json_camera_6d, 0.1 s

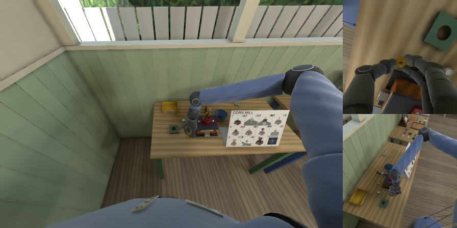R 145 159 929, 0 67 74, -39 -68 62, 16, tips 0 -21 176, 15 19 179, -15 15 178. Base. Camera 1615, 0 -67 -74
{"arm": {"position": [0.145, 0.159, 0.929], "rotation": [-0.920, 0.289, -0.265, -0.392, -0.680, 0.619], "gripper": 0.016, "thumb": [0.000, -0.021, 0.176], "index": [0.015, 0.019, 0.179], "middle": [-0.015, 0.015, 0.178]}, "base": [0.000, 0.000, 0.000]}

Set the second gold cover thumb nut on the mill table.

{"arm": {"position": [0.143, 0.180, 0.947], "rotation": [-0.923, 0.285, -0.261, -0.386, -0.682, 0.622], "gripper": 0.001, "thumb": [0.000, -0.010, 0.172], "index": [0.015, 0.007, 0.175], "middle": [-0.015, 0.011, 0.176]}, "base": [0.000, 0.000, 0.000]}
